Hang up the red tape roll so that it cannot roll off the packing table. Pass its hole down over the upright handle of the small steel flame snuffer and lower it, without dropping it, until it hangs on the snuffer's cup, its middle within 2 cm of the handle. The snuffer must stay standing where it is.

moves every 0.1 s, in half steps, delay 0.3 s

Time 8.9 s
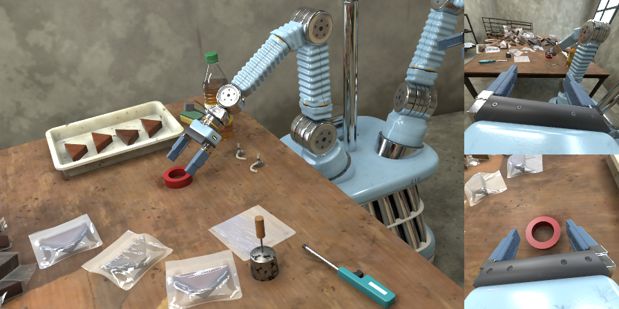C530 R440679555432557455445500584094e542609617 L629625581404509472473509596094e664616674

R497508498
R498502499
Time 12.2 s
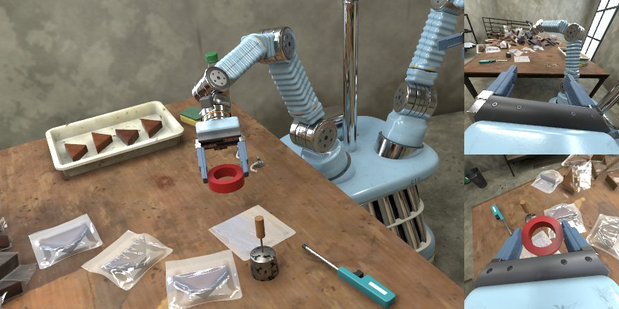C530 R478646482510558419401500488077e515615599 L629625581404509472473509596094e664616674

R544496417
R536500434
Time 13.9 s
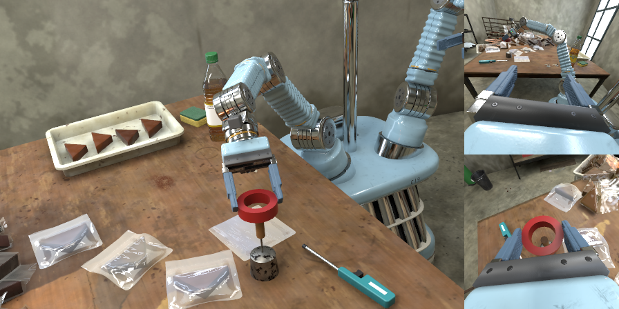C530 R492645454512557419401501486077e504626578 L629625581404509472473509596094e664616674

R502572501e485506506
R500572503
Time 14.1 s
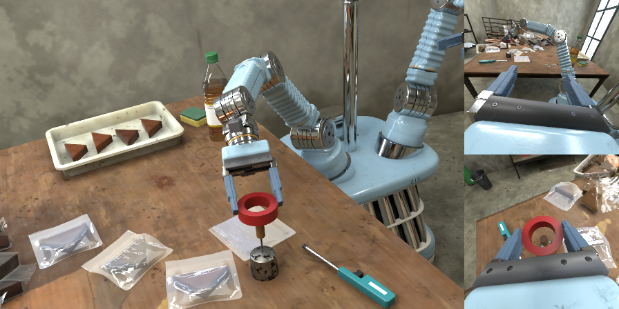C530 R492648454512557419401501486077e504626579 L629625581404509472473509596094e664616674

R500558503
R500544503
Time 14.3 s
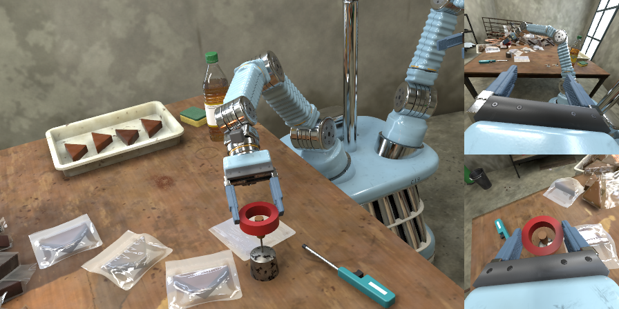C530 R492655454512557419401500486077e503626580 L629625581404509472473509596094e664616674

R500528503
R500518503
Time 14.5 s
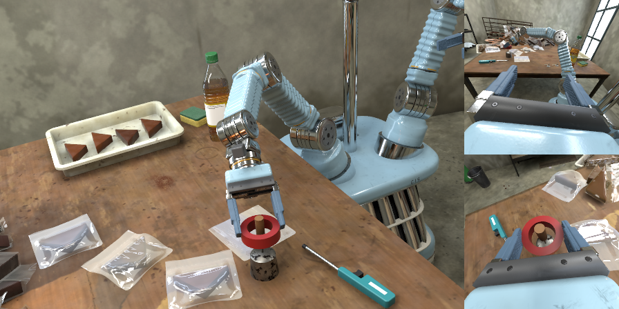C530 R492663454512557419401500486077e502627580 L629625581404509472473509596094e664616674

R500510503
R502504501
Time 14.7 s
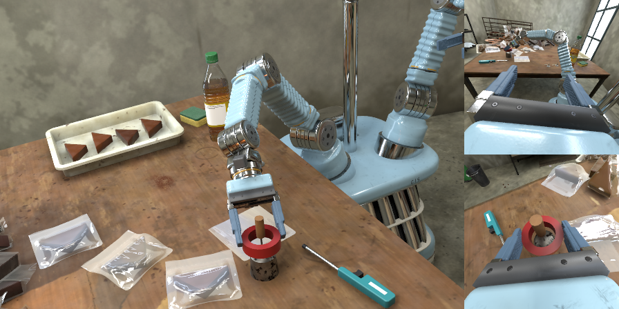C530 R492668454512557419401500486077e501627580 L629625581404509472473509596094e664616674

hold
hold
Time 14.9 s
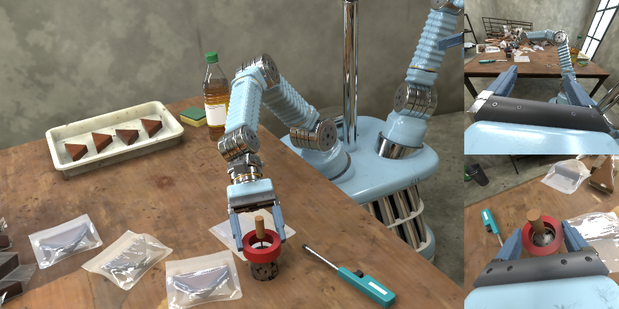C530 R492671454512557419401500486077e501628580 L629625581404509472473509596094e664616674

hold
hold
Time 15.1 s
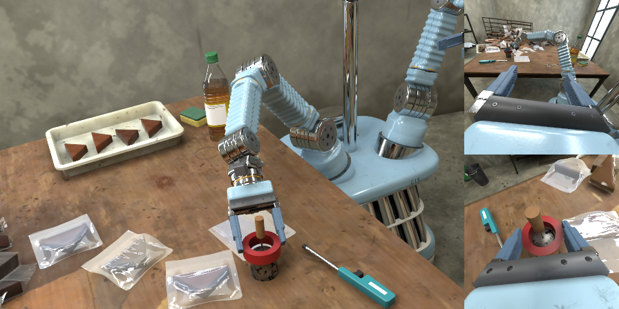C530 R492672454512557419401500486077e500628580 L629625581404509472473509596094e664616674

R500498503500500500517
hold
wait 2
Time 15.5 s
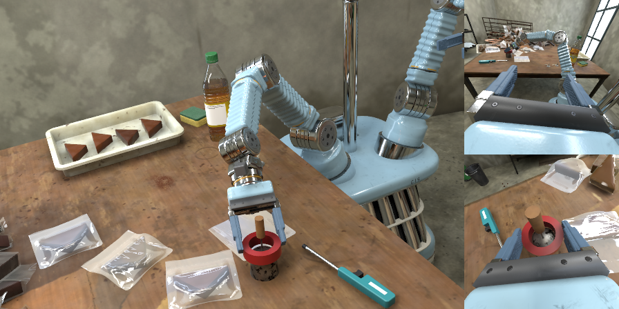C530 R492672454512557419401500486077e500628580 L629625581404509472473509596094e664616674

R500492503
R499480514
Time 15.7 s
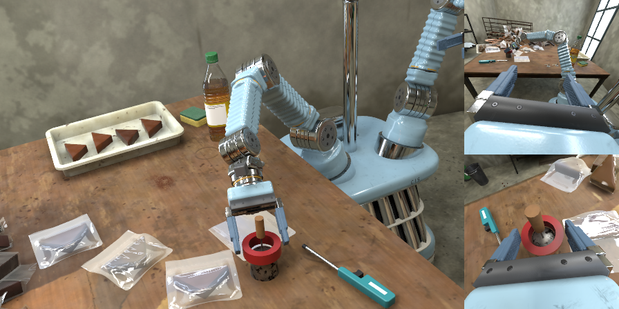C530 R492672454512557419401500486094e500628580 L629625581404509472473509596094e664616674

R496464528502500501500
R494440544504500501500
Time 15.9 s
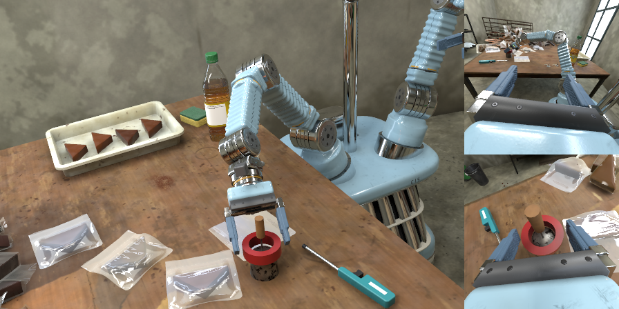C530 R492672454512557419401500486094e500628580 L629625581404509472473509596094e664616674

R492420552504500501500
R494406554504500501500
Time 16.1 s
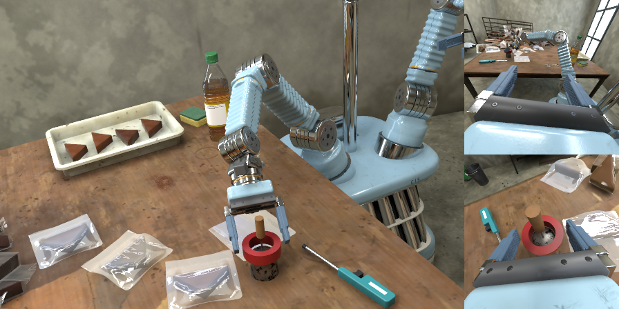C530 R492671455512557419401500486094e501627581 L629625581404509472473509596094e664616674

R493406548504500501500
R496420535504500501500
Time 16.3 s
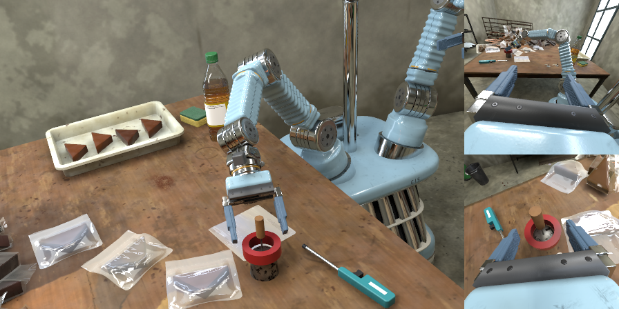C530 R491666459512559420401500486094e503624584 L629625581404509472473509596094e664616674

R497438523
R499466512
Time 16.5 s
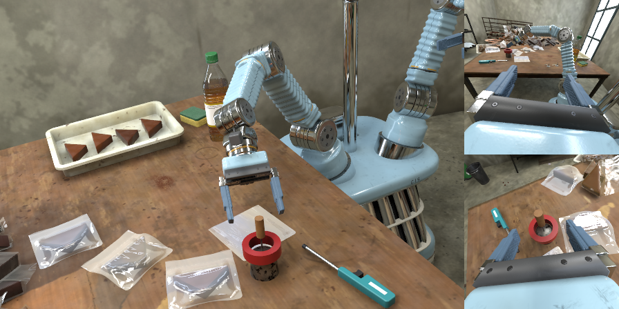C530 R491657465511560421401500486094e506621588 L629625581404509472473509596094e664616674

hold
R500496503
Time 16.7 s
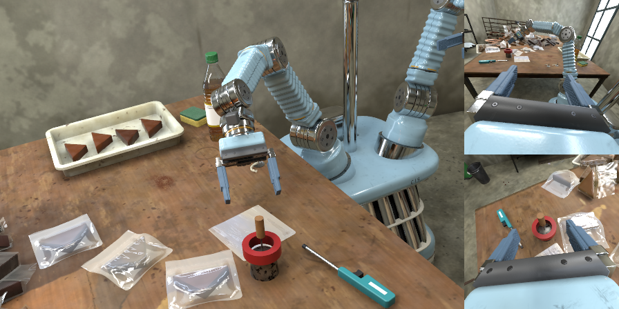C530 R490648468511561421401500486094e508619590 L629625581404509472473509596094e664616674

hold
hold
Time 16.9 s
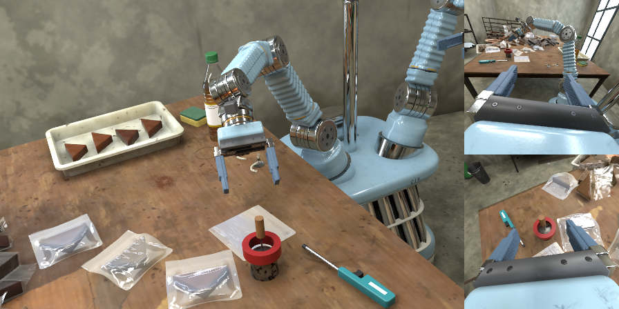C530 R490644470511561422401500486094e509619591 L629625581404509472473509596094e664616674

hold
hold
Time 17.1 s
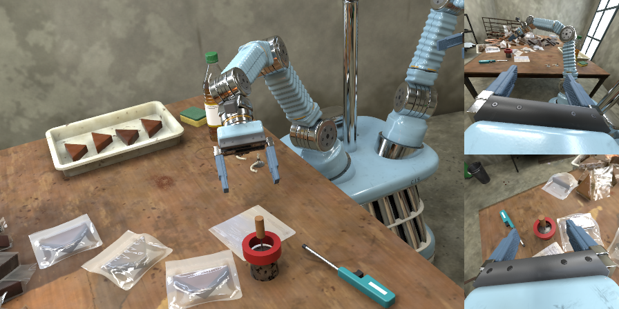C530 R490644470511561422401500486094e509619591 L629625581404509472473509596094e664616674

hold
hold
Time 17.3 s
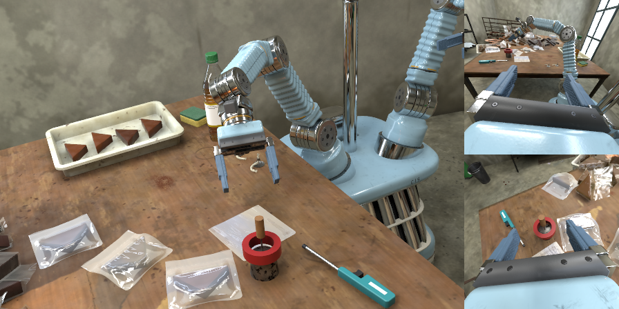C530 R490644470511561422401500486094e509619591 L629625581404509472473509596094e664616674

hold
hold
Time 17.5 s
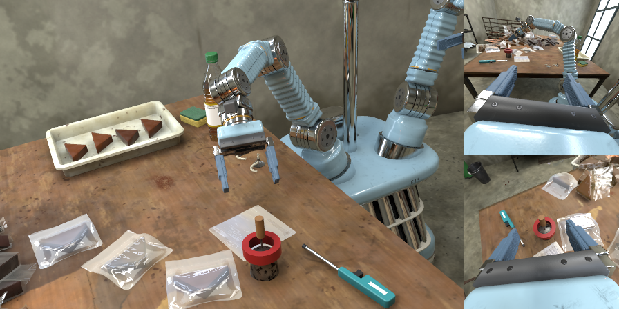C530 R490644470511561422401500486094e509619591 L629625581404509472473509596094e664616674

hold
hold
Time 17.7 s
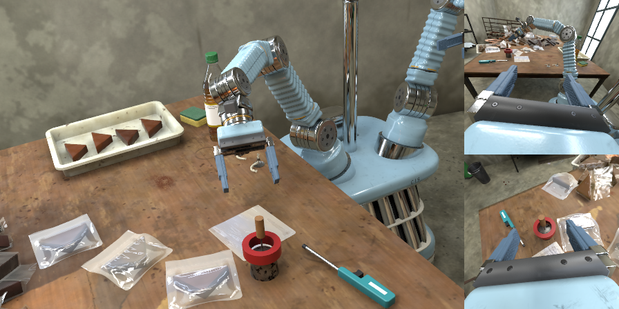C530 R490644470511561422401500486094e509619591 L629625581404509472473509596094e664616674

done
